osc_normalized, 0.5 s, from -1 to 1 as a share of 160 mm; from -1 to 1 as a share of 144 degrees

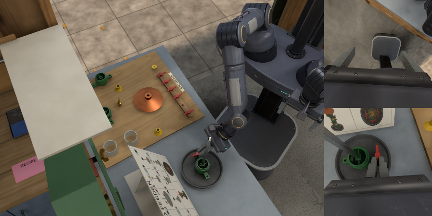R 621 -70 63, 56 -30 -77, -47 -88 0, 6. L 413 162 301, 0 0 -100, 0 -100 0, 110. Base. Camera 1156 147 1306, -41 -33 -85, -62 78 0

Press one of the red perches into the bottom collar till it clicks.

[0.000, 0.013, -0.043, -0.003, -0.001, -0.003, 1.00, 0.000, 0.000, 0.000, 0.000, 0.000, 0.000, -1.00, 0.000, 0.000, 0.000]
